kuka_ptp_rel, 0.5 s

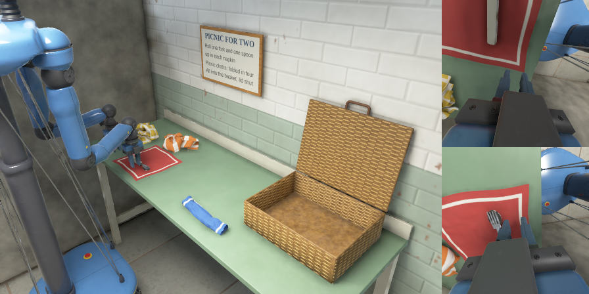R joints -25 -4 106 1 -101 115, 379 -71 880, 0 1 -100, -100 0 0, 24. L joints -18 -8 112 -1 -105 -72, 370 124 895, 0 1 -100, -100 0 0, 24. Torso joints 775. Base. Camera -270 -1525 1772, 57 67 -47, 75 -66 -3

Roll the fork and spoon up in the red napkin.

R: PTP_REL {A1 2.47, A2 -4.20, A3 1.64, A4 0.01, A5 2.55, A6 -2.49}
L: PTP_REL {A1 -7.08, A2 0.25, A3 -5.15, A4 0.39, A5 5.15, A6 7.21}
